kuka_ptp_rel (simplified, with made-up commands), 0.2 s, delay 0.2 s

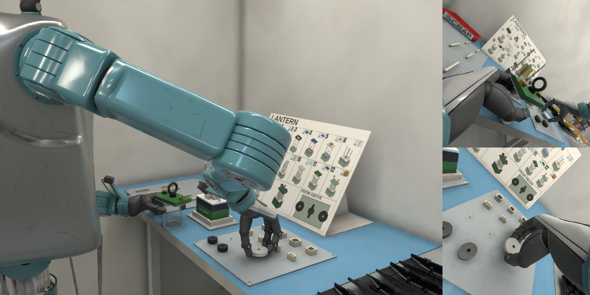R joints 68 44 -99 109 21 -64 88, 473 -178 20, 0 0 -100, 100 0 0, 34, tips 15 22 124, 24 71 125, 7 71 125. L joints -12 12 -7 91 124 -38 -30, 389 103 48, 21 -98 0, -98 -21 0, 47, tips 15 -15 124, 24 -78 125, 7 -78 125. Torso joints 341. Base. Camera -91 -911 455, 52 83 -21, 85 -53 1

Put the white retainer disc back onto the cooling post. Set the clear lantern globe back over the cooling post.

R: PTP_REL {A1 2.09, A2 0.90, A3 0.45, A4 2.74, A5 2.16, A6 -2.01, A7 -0.69}
R: GRIP(19.1)
L: PTP_REL {A1 -0.54, A2 0.84, A3 -0.40, A4 2.18, A5 -0.51, A6 1.31, A7 1.57}
L: GRIP(32.9)
